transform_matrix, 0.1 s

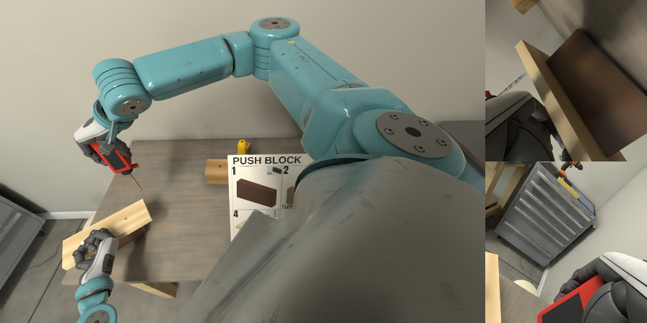R 518 -136 278, 7 1 -100, 91 41 7, 29, tips -9 24 120, 23 62 124, 7 73 126. L 534 30 107, 98 18 -7, -18 98 -9, 0, tips 18 -38 107, 19 -52 107, 6 -45 64. Base. Head -55 49. Camera 91 -64 627, 37 -54 -76, -82 -57 0
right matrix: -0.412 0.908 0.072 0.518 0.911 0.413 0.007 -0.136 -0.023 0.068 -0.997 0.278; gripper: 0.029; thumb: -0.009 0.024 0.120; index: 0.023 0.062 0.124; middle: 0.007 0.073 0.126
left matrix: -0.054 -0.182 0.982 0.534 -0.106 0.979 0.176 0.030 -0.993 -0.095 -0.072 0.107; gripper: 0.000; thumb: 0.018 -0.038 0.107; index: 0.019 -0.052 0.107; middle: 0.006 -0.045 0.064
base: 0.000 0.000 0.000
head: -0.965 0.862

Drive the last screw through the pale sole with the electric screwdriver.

right matrix: -0.412 0.908 0.073 0.518 0.911 0.413 0.006 -0.136 -0.024 0.069 -0.997 0.279; gripper: 0.014; thumb: 0.014 0.071 0.100; index: 0.020 0.037 0.112; middle: 0.005 0.052 0.118
left matrix: -0.054 -0.182 0.982 0.534 -0.106 0.979 0.176 0.030 -0.993 -0.094 -0.072 0.107; thumb: 0.017 -0.040 0.106; index: 0.019 -0.050 0.106; middle: 0.006 -0.044 0.067
